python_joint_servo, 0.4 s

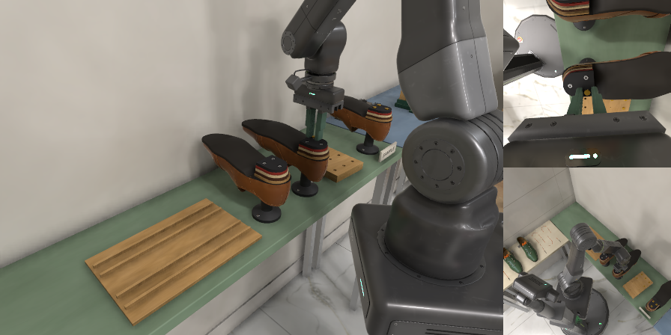R joints 51 29 109 0 42 -102, 244 -324 163, 0 0 -100, 78 -62 0, 16. Torso joints 508. Camera 305 464 519, 10 -86 -50, -99 -12 0
arm.servo_j([0.881, 0.504, 1.910, 0.008, 0.727, -1.784])
arm.gripper.move(0.016)
torso.move(0.508)

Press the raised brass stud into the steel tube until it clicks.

arm.servo_j([0.874, 0.515, 1.872, 0.007, 0.752, -1.777])
